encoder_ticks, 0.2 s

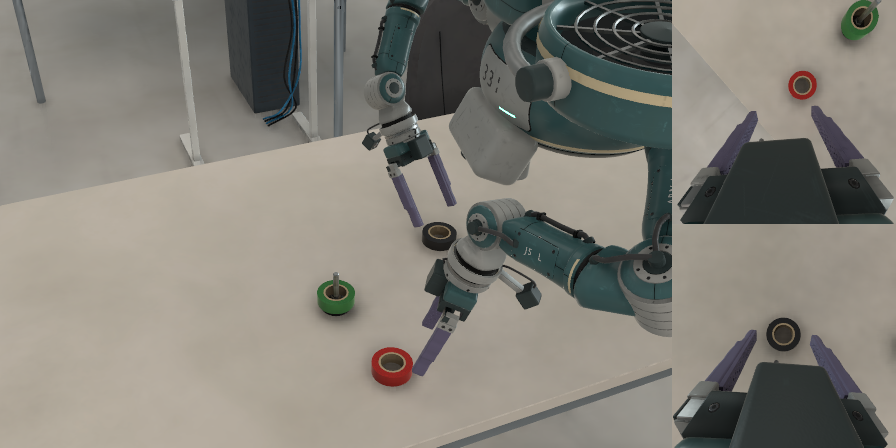R joints 3 84 -60 120 97 -42 -98, 99 -210 60, -22 53 -82, 93 37 -1, 80. L joints 64 53 -95 129 48 -67 47, 289 128 114, 25 -18 -95, -58 -82 0, 80. Torso joints 574. Camera 700 817 918, -30 -74 -60, -93 37 0
2088,3005,1366,3410,3155,1574,932,80,2780,2655,965,3513,2598,1280,2586,80,574

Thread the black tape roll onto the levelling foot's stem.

2082,2970,1357,3385,3127,1579,940,80,2780,2656,965,3514,2598,1280,2585,80,574
